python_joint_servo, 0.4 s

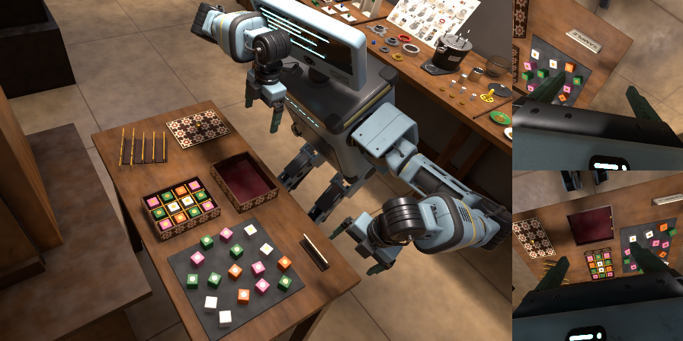R joints 154 8 -77 93 124 -103 93, 364 29 328, 0 0 -100, 0 100 0, 110. L joints 84 95 -28 116 115 -102 42, 363 443 203, 3 -23 -97, -24 94 -23, 110. Torso joints 336. Base. Camera 880 624 968, -45 -50 -74, -82 57 11
right.servo_j([2.685, 0.135, -1.348, 1.629, 2.156, -1.799, 1.625])
right.gripper.move(0.110)
left.servo_j([1.458, 1.650, -0.497, 2.017, 2.000, -1.777, 0.737])
left.gripper.move(0.110)
torso.move(0.336)
base.move(0.000, 0.000, 0.000)

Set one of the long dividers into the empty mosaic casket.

right.servo_j([2.681, 0.136, -1.350, 1.632, 2.154, -1.796, 1.626])
left.servo_j([1.560, 1.509, -0.650, 2.032, 1.896, -1.778, 0.755])
torso.move(0.338)
